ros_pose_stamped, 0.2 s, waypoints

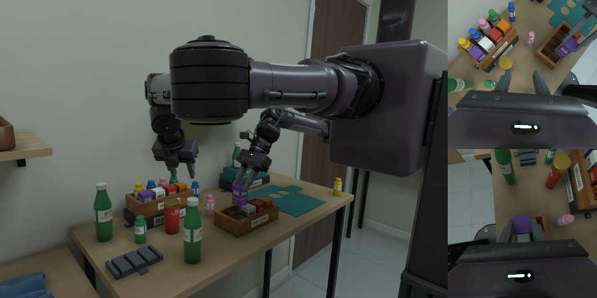R 408 123 156, 2 58 -82, 100 -3 0, 36. L 460 316 224, 34 -47 -82, -81 -59 0, 46. Base. Camera -181 748 458, 72 -66 -20, -67 -74 3
right_pose: {position: {x: 0.4075, y: 0.1233, z: 0.1565}, orientation: {x: -0.685, y: -0.663, z: -0.218, w: 0.211}}
right_gripper: {position: 0.0362}
left_pose: {position: {x: 0.4596, y: 0.3157, z: 0.2243}, orientation: {x: 0.849, y: -0.433, z: 0.269, w: 0.138}}
left_gripper: {position: 0.0459}
base: {forward: 0.0000, left: 0.0000, turn_left: 0.000}

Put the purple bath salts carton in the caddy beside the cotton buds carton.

right_pose: {position: {x: 0.4039, y: 0.1321, z: 0.1473}, orientation: {x: -0.670, y: -0.676, z: -0.218, w: 0.215}}
right_gripper: {position: 0.0337}
left_pose: {position: {x: 0.4594, y: 0.3153, z: 0.2244}, orientation: {x: 0.849, y: -0.434, z: 0.269, w: 0.138}}
base: {forward: 0.0001, left: 0.0001, turn_left: 0.000}
